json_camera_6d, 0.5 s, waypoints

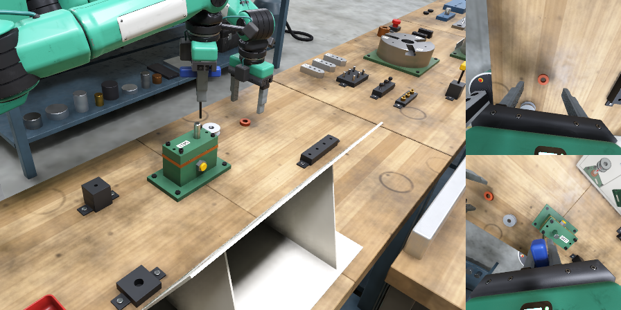R -66 -131 856, -7 81 58, 12 58 -80, 17. L 39 -141 1083, -7 81 58, 75 43 -51, 80. Camera 580, 7 -81 -58
{"right": {"position": [-0.066, -0.131, 0.856], "rotation": [0.990, -0.011, 0.141, 0.121, 0.583, -0.803], "gripper": 0.017}, "left": {"position": [0.039, -0.141, 1.083], "rotation": [0.659, -0.398, 0.638, 0.749, 0.428, -0.506], "gripper": 0.080}}

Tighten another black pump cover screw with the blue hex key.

{"right": {"position": [-0.068, -0.113, 0.869], "rotation": [0.968, -0.078, 0.236, 0.237, 0.578, -0.781], "gripper": 0.000}, "left": {"position": [0.038, -0.141, 1.083], "rotation": [0.659, -0.398, 0.638, 0.749, 0.428, -0.506], "gripper": 0.080}}
